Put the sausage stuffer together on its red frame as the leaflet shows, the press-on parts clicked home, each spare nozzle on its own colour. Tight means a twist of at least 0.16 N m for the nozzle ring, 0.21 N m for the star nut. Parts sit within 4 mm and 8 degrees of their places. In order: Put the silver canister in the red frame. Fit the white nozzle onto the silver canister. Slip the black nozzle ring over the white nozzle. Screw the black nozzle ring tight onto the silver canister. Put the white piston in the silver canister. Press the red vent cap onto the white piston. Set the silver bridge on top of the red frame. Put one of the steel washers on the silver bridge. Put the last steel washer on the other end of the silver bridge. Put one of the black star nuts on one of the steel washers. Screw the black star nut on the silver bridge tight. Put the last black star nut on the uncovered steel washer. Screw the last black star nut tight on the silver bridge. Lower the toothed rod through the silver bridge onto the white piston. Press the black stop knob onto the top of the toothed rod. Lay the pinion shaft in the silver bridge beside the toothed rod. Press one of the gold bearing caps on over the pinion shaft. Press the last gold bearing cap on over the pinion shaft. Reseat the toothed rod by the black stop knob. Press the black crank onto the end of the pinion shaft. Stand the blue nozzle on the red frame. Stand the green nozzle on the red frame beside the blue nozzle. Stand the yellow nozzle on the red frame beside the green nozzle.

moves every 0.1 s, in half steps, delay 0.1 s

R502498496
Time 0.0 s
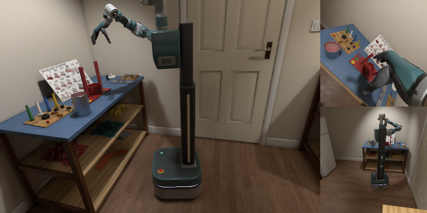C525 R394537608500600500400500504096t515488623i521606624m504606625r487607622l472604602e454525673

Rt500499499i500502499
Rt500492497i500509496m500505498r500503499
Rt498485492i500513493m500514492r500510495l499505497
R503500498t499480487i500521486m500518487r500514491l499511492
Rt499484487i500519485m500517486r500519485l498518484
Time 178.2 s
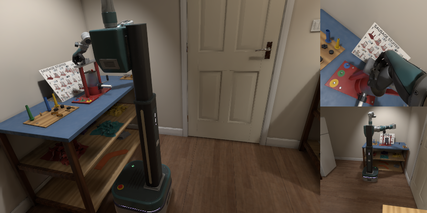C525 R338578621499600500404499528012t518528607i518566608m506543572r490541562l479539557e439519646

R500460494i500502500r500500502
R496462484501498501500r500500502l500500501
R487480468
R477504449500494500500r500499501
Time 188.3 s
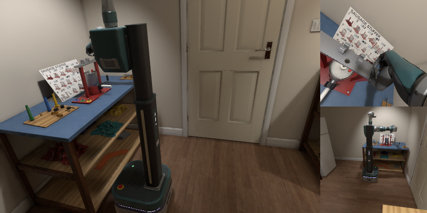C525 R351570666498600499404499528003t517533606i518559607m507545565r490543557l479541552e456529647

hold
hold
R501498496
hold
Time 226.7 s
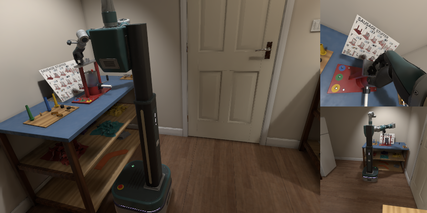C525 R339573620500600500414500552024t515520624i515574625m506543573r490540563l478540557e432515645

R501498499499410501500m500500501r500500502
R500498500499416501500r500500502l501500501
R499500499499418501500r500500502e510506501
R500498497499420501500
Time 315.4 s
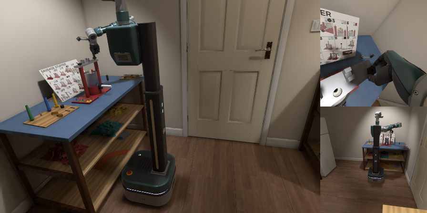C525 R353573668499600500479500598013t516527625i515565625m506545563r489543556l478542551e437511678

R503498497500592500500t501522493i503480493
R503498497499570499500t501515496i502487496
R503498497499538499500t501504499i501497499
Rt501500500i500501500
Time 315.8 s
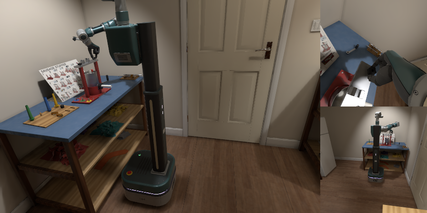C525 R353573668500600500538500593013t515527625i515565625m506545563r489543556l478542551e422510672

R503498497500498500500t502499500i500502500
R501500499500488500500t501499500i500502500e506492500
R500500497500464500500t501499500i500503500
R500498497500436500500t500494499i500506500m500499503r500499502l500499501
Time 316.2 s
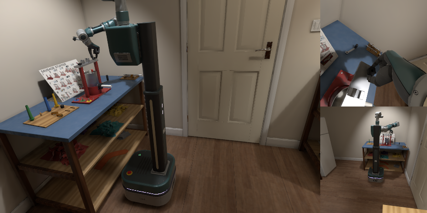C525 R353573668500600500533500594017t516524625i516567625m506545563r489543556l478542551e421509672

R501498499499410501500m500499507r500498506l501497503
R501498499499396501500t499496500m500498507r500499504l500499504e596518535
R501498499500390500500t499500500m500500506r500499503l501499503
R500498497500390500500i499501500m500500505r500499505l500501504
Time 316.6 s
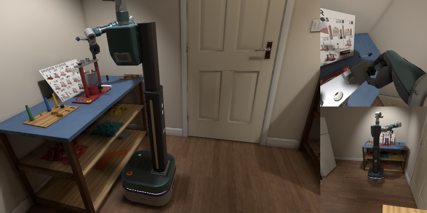C525 R353573668500600500468500595024t515518624i515573625m506543569r490541560l478540554e435511677

R499500496499392501500l501499505
R500498497500394503500r500500504e587534510
R500498497500402503500
R500496497497410503500
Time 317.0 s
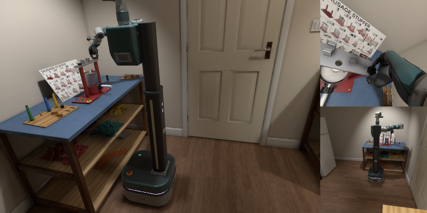C525 R353573669500600501411499545024t515520624i515574625m506543573r490540565l479539559e454518681

R500498497497416503500
R499498499497420503500m500500501
R499498499499420501500
R500496497499418501500
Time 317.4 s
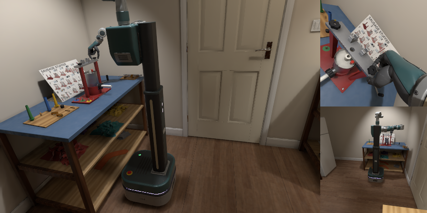C525 R353573668499600500401499486024t515520624i515574625m506543574r490540566l479539559e459521681

R500498497500414500500e462518502
R500498497500410500500
R502502496500400500500
R500498494499392501500
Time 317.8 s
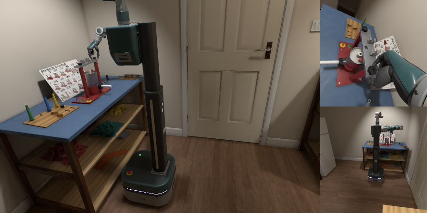C525 R353573669499600500429499430024t515520624i515574625m506543574r490540566l479539559e451523681

R500498494500388500500
R502498496500388500500e391496472
R502498496501388499500
R503496497501394499500t500504500i500497500e399488459
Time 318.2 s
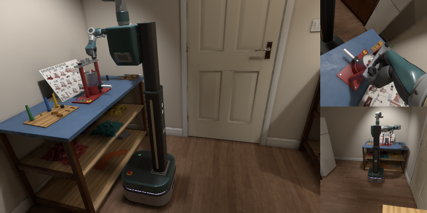C525 R352573668498600498501498400024t515520624i515574625m506543574r490540566l479539559e431523678

R503498497501408499500t500505500i500496500
R503496497501430499500
R504498499503462497500t500504500i500496500
Rt500503500
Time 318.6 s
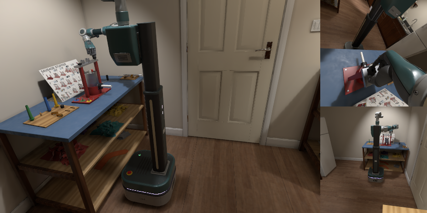C525 R352573668498600497557499418018t515524624i515570625m506543574r490540566l479539559e415522671

R503498500503498500500t500499500i500496500
R503498497i500496500
Rt500505499i501496499
Rt501513497i502490497m500500498r500500498l500501498
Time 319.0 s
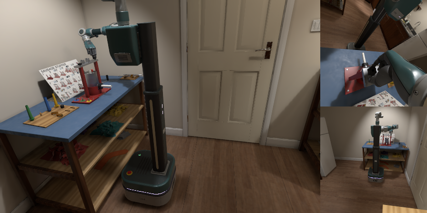C525 R353573668499600499559500419016t515524624i515568625m507543574r490540566l479539559e414522671

R501500499501508499500t501514497i502489497m500500497r500500497l501500497
R501500499500534500500t500508498i501492498m500500497l501500497e514498509
R503498497500564500500m500500497r500500497l501501498
R503498497501590501500i501492498m500500497r500500497l501500498
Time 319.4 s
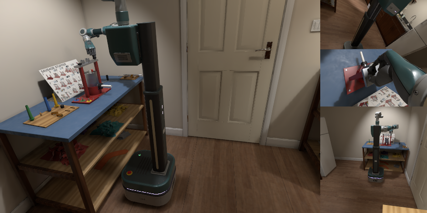C525 R352573668499600499545499411013t514527624i516567625m507543571r490540563l479539556e416522671

R503500497501606501500t503510498i501489498m500500497l500500498e590504537
R501498499500612500500t503512497i501488497m500500497r500500497l500500498
R503498500499612501500t504514497i502485496m500500497l500500498
R503500500500612503500t504516496i502483495m500500497r500501497l500501498
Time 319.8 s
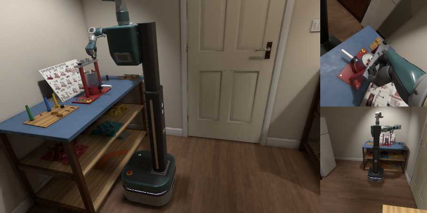C525 R353573668500600499472499404012t514528624i515567625m507543567r490540560l479540554e433522678

R503498497501610501500t504518495i503481494m500500497l500501498e600504512
R503498497500602500500m500501498
R503500497500594503500m500501498r500501499l500501499
R503500497501588501500m500501499l500501499
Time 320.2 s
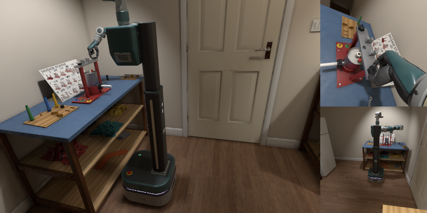C525 R353572668499600499413499450012t515529624i516567625m507544564r490541557l478541552e453523681

R503498497501584501500
R503500497501584501500m500501499r500501499
R502500496501584501500e499488499
R502498496500586500500
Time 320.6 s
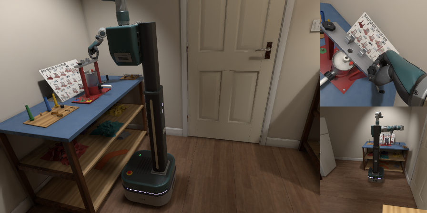C525 R353573668498600499400498510012t515529624i516567625m507545563r490542556l478542551e460524681

R502498496501592499500
R502500496501600499500
R502500496500608500500t503516496i501483495r499501500
R500498497500612500500t504518495i502481494e403470485
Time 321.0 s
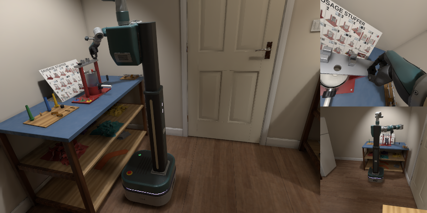C525 R353573668498600499429499570013t515528624i516567625m507545562r490542556l478542551e452520681

R500498497501612499500
R502498496501612499500t503519494
R502500496499606499500e408488470
R502500496499590499500e424482469
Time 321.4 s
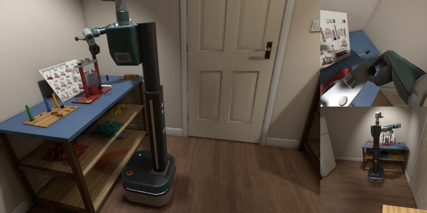C525 R353573668498600500502501600013t516528624i516566625m507545562r489543556l478542551e432515677

R502498496500564497500t502511497i501490497e447480475
R501498499501532499500t501501500i500499500
R501498499500508500500t501499500i500501500
Rt501499500i500501500
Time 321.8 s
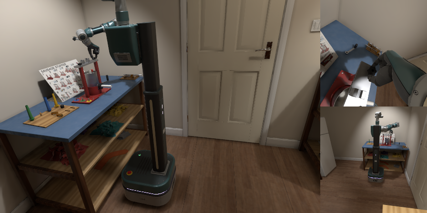C525 R353573668499600500539501592015t515526624i516567625m507545562r489543556l478542551e421512672

R503500497500484500500t501499500i500502500
R502500496500456500500t500498500i500503500
R503498497500430500500t500494500i500505500m500499504r500499502l500499501e554498521
R503498497500408500500i499505500m500499506r500500504l501498505
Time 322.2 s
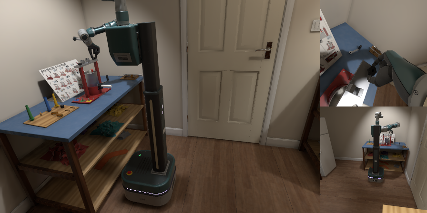C525 R353573668499600499519501598019t516524624i516570625m507545562r489543556l478542551e424512674

R503498497500394500500i499503500m500500506r500499504l500499504
R503500497500390500500t499499500m500500506r501497504l501498504e603526528
R500498497499390501500m500500505r501498504l501498503
R500498497499392501500t500501500m500499505r500499505l501499503
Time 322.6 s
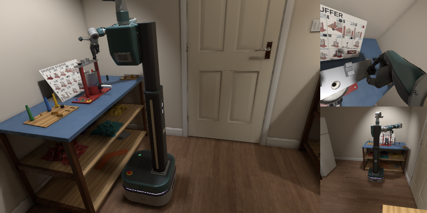C525 R353573668500600499446500584025t515519624i515573625m507544570r490540562l478539556e441515679

R500498497500396503500
R500498500500404503500l500500501
R500498500499412501500l500500501
R499498499499416501500l500500501
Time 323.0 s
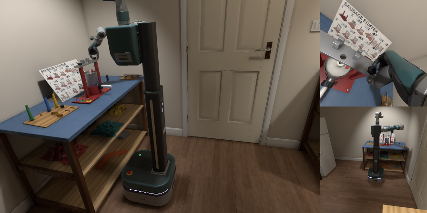C525 R353573668499600500404499527023t515520624i515573625m507543574r490540566l479539558e457521681

R500498497499418501500e504498499
R500496497499418501500
R499496499499416501500
R500500497499412501500e456516502
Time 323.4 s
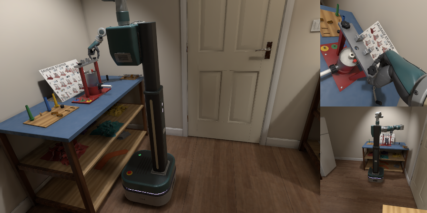C525 R353572668499600500405499467023t515520624i515573625m507543574r490540566l478539559e458522681

R500498497499406501500
R503500497500398500500
R500498497500392500500
R500498494500388500500
